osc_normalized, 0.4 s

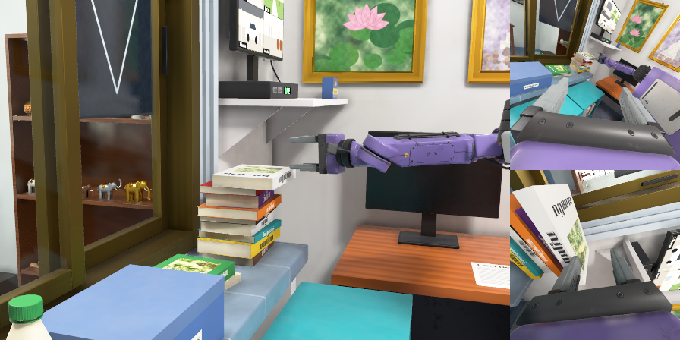R 277 -730 268, 52 -85 -6, 2 -6 100, 56. L 493 93 377, -21 -97 -7, -96 20 21, 94. Camera 963 394 410, -45 -88 -14, -89 45 1

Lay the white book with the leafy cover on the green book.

[0.054, -0.053, -0.261, -0.059, -0.031, 0.243, -0.19, 0.000, -0.001, 0.000, 0.000, 0.000, 0.000, -1.00]
